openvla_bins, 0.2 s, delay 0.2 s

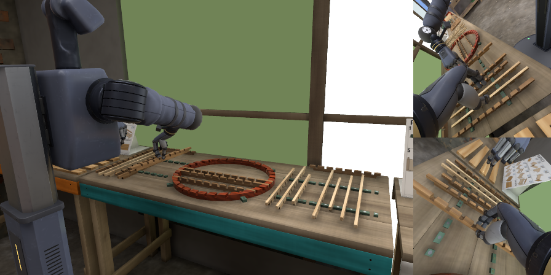R -225 95 1445, 5 97 23, -83 -9 55, 7, tips 15 35 124, 23 57 126, 6 56 126, -9 40 61, -20 38 54. L -458 29 1493, 4 97 23, -79 -11 60, 24, tips 15 -27 124, 23 -66 125, 6 -66 125, -10 -40 67, -21 -39 60. Base. Camera 1269, -4 -97 -23

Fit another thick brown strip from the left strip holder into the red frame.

155 132 105 131 168 138 0 128 128 128 128 128 128 128 128 128 128 128 128 128 128 128 128 128 128 128 128 128 64 128 128 128 128 128 128 128 128 128 128 128 128 128 128 128 128 128 128
